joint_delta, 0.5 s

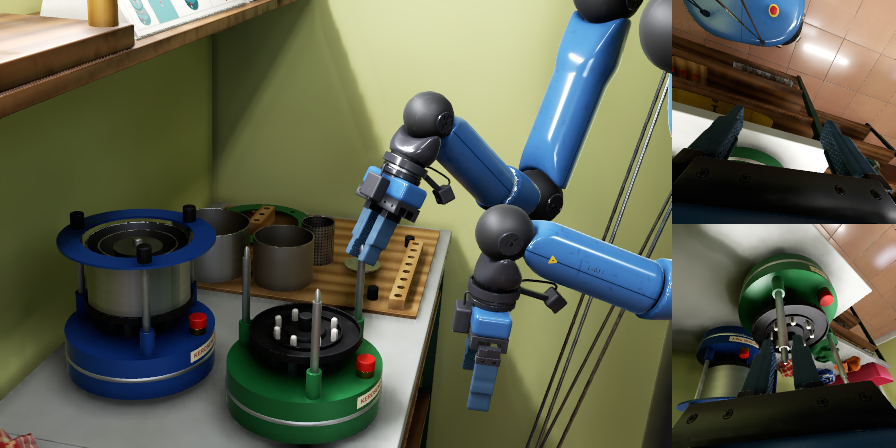R joints -41 13 116 -1 -101 2, 453 104 226, 37 29 -88, -62 79 0, 22. L joints 6 -25 135 0 -106 -6, 281 235 100, 6 0 -100, 0 100 0, 94. Torso joints 731. Base. Camera 429 1271 719, 5 -93 -36, -100 -8 5

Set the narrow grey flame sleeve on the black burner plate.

R540518576491420510500 L498500500499500502500
